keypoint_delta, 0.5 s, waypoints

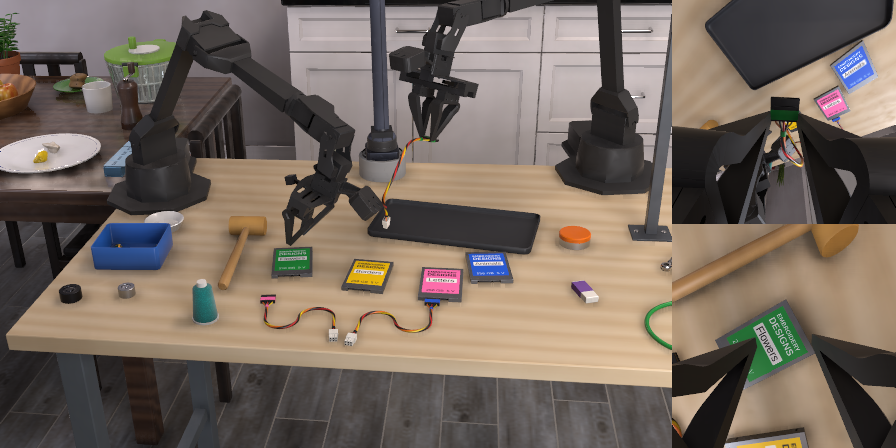R -91 690 1383, -38 92 8, 40 8 91, 50. L 139 532 1448, -22 95 -20, 66 -1 -75, 23. Camera 1534, -2 44 90, 100 4 0

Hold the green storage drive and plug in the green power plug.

R500500500502500504498500496 L500500500497500503503500497
